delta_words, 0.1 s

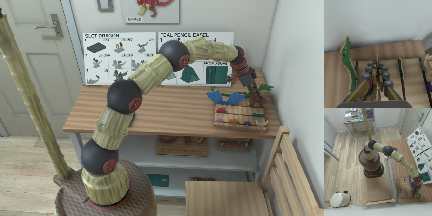R 445 878 1080, 51 86 -10, -19 0 -98, 4. Base. Camera 1691, -2 65 76, 100 4 0

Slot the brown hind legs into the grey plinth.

R left 2 up 28 close 4 B500500500
